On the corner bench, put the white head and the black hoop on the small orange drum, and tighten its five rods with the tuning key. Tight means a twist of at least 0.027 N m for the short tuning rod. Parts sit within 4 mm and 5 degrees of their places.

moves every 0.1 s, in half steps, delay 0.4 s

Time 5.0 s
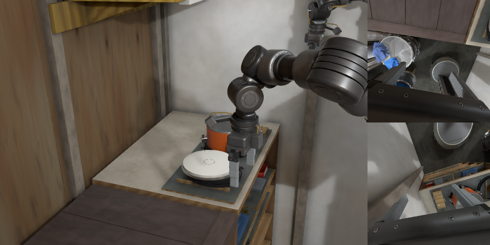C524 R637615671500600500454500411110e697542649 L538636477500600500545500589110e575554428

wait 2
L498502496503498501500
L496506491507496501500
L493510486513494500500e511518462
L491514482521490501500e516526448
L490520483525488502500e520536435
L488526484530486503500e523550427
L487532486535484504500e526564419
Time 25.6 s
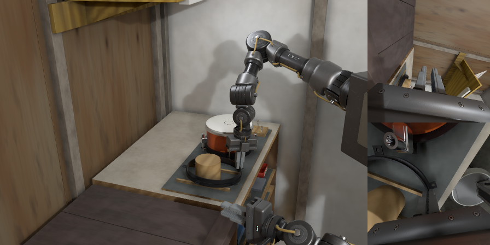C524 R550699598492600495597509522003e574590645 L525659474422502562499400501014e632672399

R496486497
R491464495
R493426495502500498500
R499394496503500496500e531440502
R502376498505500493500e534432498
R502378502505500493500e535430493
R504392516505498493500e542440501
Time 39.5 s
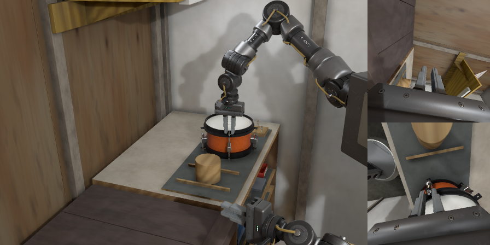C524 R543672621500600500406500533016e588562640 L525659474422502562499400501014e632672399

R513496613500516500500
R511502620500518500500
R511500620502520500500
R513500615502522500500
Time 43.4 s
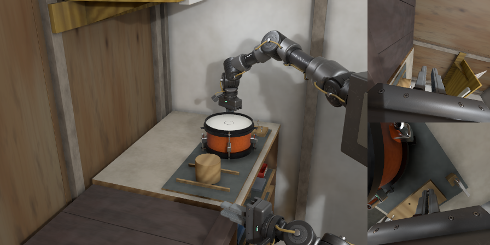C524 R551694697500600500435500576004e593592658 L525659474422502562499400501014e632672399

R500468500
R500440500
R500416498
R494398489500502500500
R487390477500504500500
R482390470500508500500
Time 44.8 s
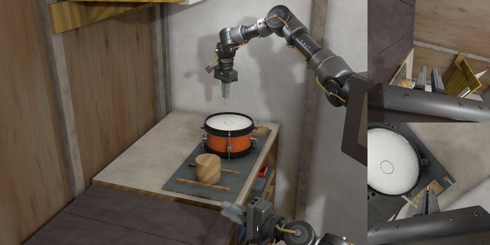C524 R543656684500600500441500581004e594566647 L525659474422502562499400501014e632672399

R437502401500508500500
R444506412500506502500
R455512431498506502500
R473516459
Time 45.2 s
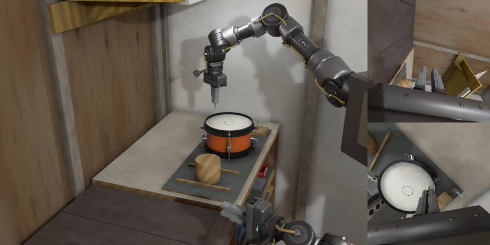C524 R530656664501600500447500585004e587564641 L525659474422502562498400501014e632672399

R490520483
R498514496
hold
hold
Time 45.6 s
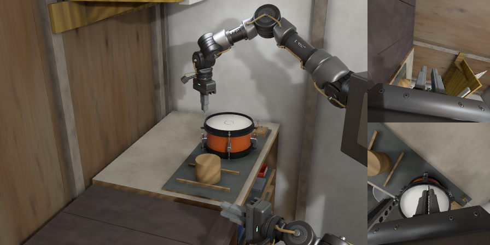C524 R518657646500600501452500588004e578564634 L525659474422502562498400501014e632672399

hold
hold
hold
hold
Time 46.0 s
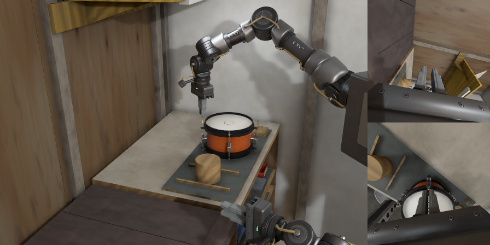C524 R517660644500600500452500588004e577566634 L525659474422502562499400501014e632672399

R500516500
R500530500
R502532500
R500526500
R500532500
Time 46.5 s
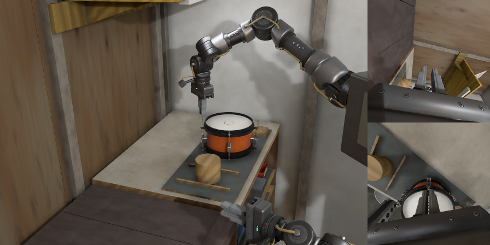C524 R517660644500600500452500588004e577566634 L525659474422502562499400501014e632672399

R500538500
R500536500
R500528500500502500500
R500516500500520500500
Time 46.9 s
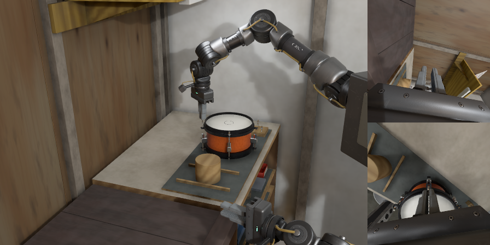C524 R517665644500600500452500588004e575569635 L525659474422502562498400501014e632672399

R502508500500542500500
R500504500500564500500
R500504500500572500500
R500500500500554500500
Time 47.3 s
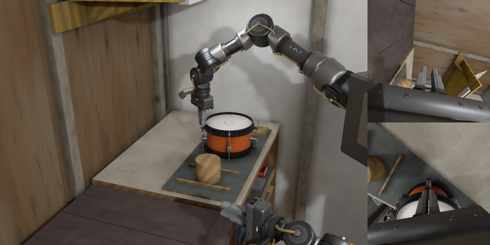C524 R516672644500600500453500588004e574573636 L525659474422502562498400501014e632672399

R500496500500528500500
R500496500500510500500
hold
hold
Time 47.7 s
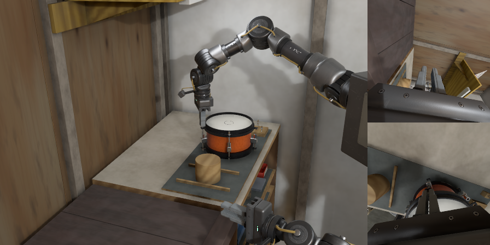C524 R517673644500600500489500599004e574576638 L525659474422502562499400501014e632672399

R500496500500500500512
hold
hold
hold
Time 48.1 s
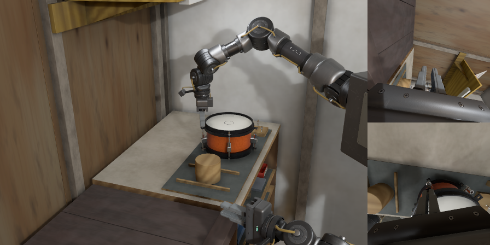C524 R517673644500600500502500600004e574576638 L525659474422502562498400501014e632672399

R502488500
R502468500
R522458511500496500504
R558466531500490500500
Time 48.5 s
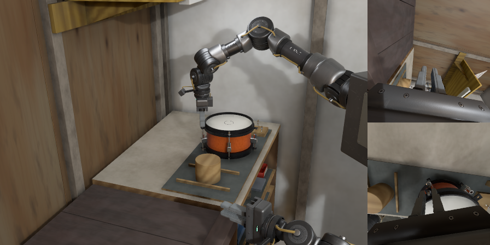C524 R516672644500600500502500600016e574576638 L525659474422502562499400501014e632672399

R589484549500484500500e585494562
R602496557500482500500
R604502557500480498500
R606502555502478498500
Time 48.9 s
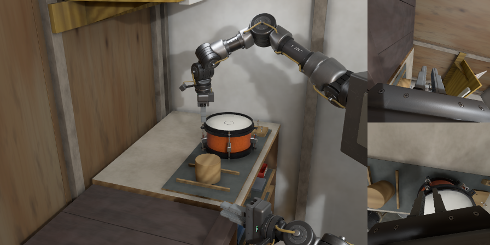C524 R519667645500600500500500600020e577573639 L524659474422502562498400501014e632672399

R608500555502476498500
R608498557500476500500
R608498559500478500500
R606500559500478500500
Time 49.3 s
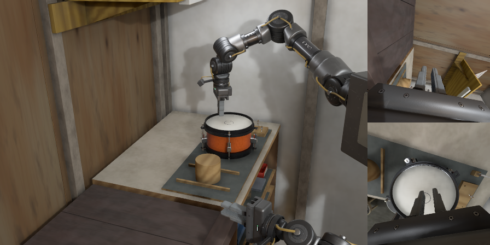C524 R539666657500600500487500599020e595572651 L525659475422502562499400501014e632672399

R600510556502478498500
R595526550500478498500
R582548544500480498500
R574572541500482500500
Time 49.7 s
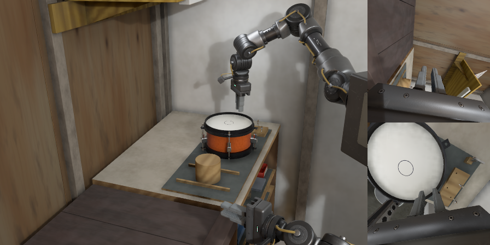C524 R561665668499600500471500596020e614567655 L525659474422502562499400501014e632672399

R557584533502486500500
R539578523502492500500
R522558511500496500500
R508534503500498500500
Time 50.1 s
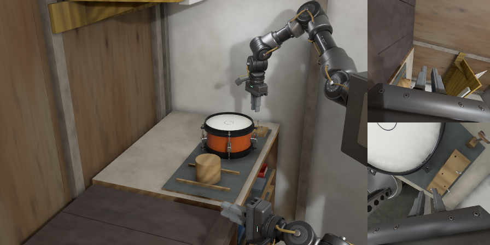C524 R579672678500600500457500590020e626565657 L525659474422502562499400501014e632672399

R502516500
R500506500
hold
hold
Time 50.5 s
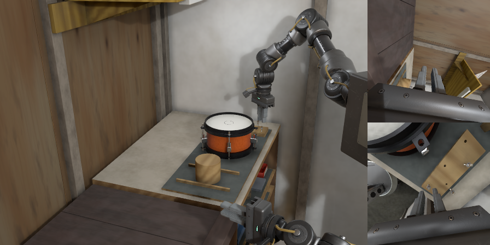C524 R587687682500600500452500588020e628573660 L525659474422502562498400501014e632672399

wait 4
R500510500500508500500
R500522500500514500500
R500528498
R500526500500504500500
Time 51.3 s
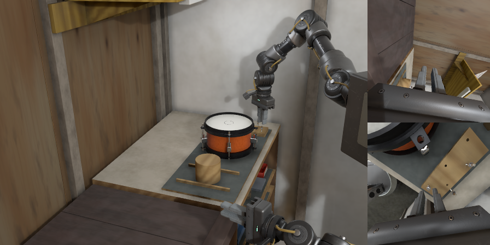C524 R587688682500600500451500587020e627574661 L525659474422502562499400501014e632672399

R500516500
R500508500
hold
hold
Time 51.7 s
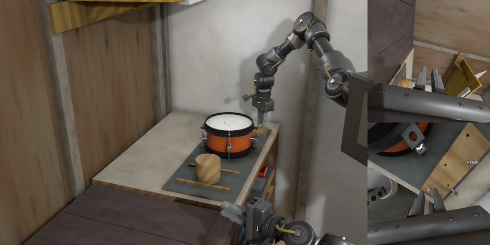C524 R587692682500600500457500590020e626577662 L525659474422502562499400501014e632672399

R500498500500500500480
hold
hold
R502500498
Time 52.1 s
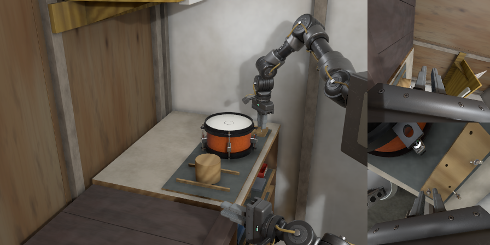C524 R587694682500600500457500590020e625578662 L525659474422502562499400501014e632672399

hold
R500500500
hold
hold
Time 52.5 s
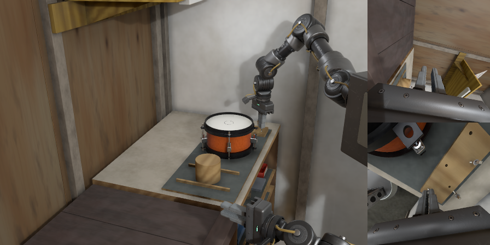C524 R587694682500600500457500590004e626578662 L525659474422502562499400501014e632672399

hold
R500486500
R500470500
R502442498
R499418494500502500500e526452481
R493402475500510500500e529446474
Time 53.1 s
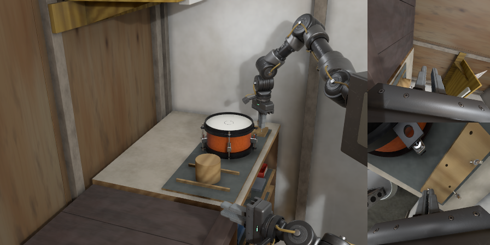C524 R587694682500600500457500590004e626578662 L525659474422502562499400501014e632672399

R484398454498520500500
R480398440500530498500
R477402434500536498500
R474422425498540500500
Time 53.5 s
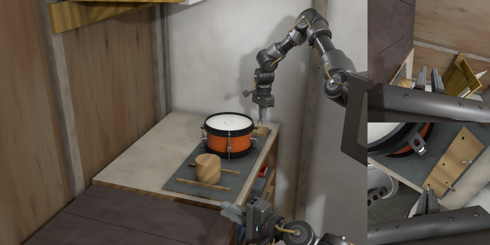C524 R587683682500600501458500591004e629571660 L525659474422502562499400501014e632672399

R471444413498540500500
R467472399498538500500
R464494394500536500500
R465508400498530500500
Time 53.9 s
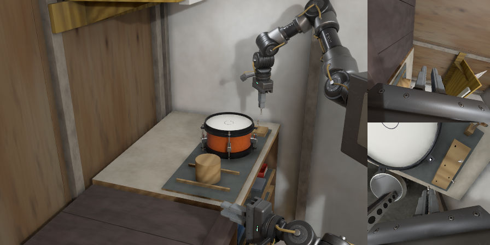C524 R583663671501600501475499597004e633559653 L525659474422502562499400501014e632672399

R471514417498522500500
R483518450498512500500
R493520479
R499514496
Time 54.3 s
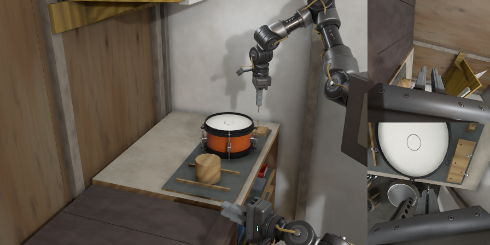C524 R576655652500600501502499600004e632555650 L525659474422502562499400501014e632672399

R500506500
hold
hold
hold
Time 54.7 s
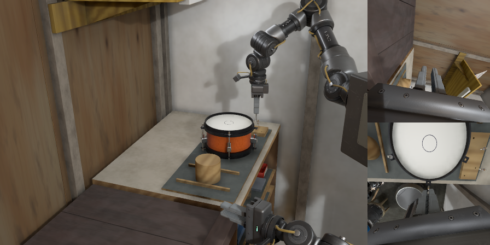C524 R572659640500600500513500599004e625558651 L525659474422502562498400501014e632672399

hold
hold
R500516500
R500530498
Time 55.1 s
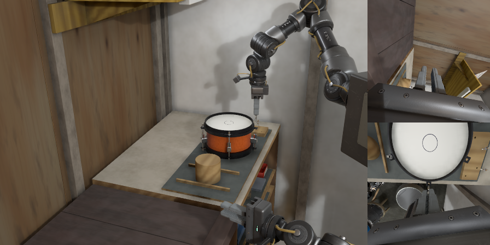C524 R572659640500600500512500599004e625558652 L525659474422502562499400501014e632672399

R500532498
R500526500
R502530500
R502538498
R500538498
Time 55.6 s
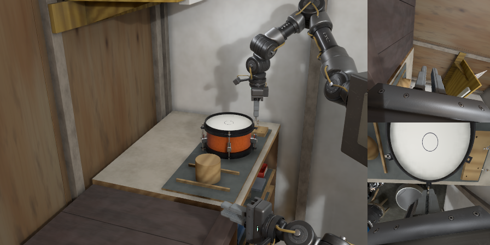C524 R572662640500600500512500599004e624560653 L525659474422502562499400501014e632672399

R500530500502504500500
R500518500502522500500
R500506498500544502500
R500504498500564502500
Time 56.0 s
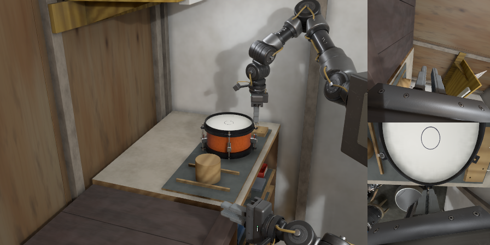C524 R572669640500600500512500599004e621564655 L525659474422502562499400501014e632672399

R500504498498572500500
R500500498498552498500
R500496498500528500500
R500496498500510500500
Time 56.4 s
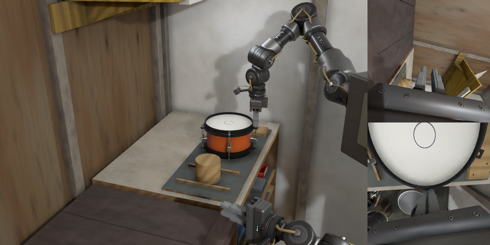C524 R572673640500600501527499596004e620567656 L525659474422502562499400501014e632672399

R500496498500504500500
hold
hold
R500496498500500500512
